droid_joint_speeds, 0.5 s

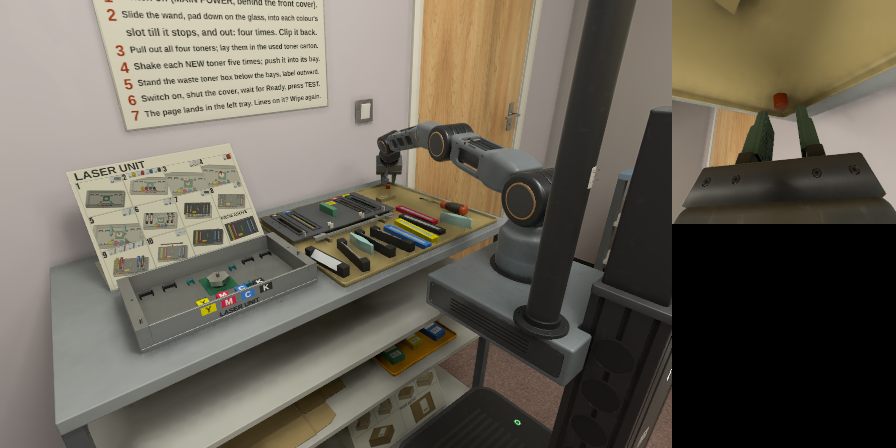R joints 14 73 34 -18 46 -145, 757 -219 46, 40 -33 -86, 64 77 0, 30. Torso joints 496. Base. Camera -307 773 495, 75 -52 -40, -58 -81 -4

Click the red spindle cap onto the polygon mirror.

[0.00, 0.06, -0.02, -0.01, -0.04, 0.02, 1.00, 0.000, 0.000, 0.000, 0.000]
